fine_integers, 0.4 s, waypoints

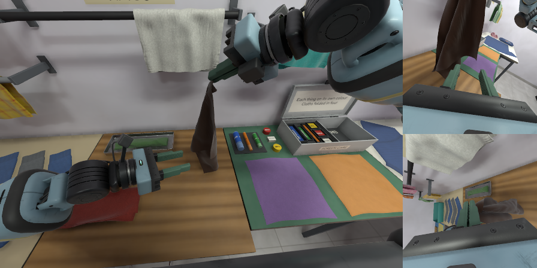R 517 -67 1183, 53 62 -58, 18 -75 -63, 2. L 419 29 986, 34 -91 -25, -92 -38 11, 44. Base. Head -5 45. Camera 195 -7 1314, 70 -6 -71, -9 -100 0
51677,-6699,118264,-23027,300,-7573,154,41871,2910,98590,17235,-10525,12358,4435,0,0,0,-862,7868

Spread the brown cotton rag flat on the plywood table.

51683,-6775,118326,-23016,313,-7570,0,41656,420,99590,18224,-8813,13195,4135,4,1,1,-825,7878
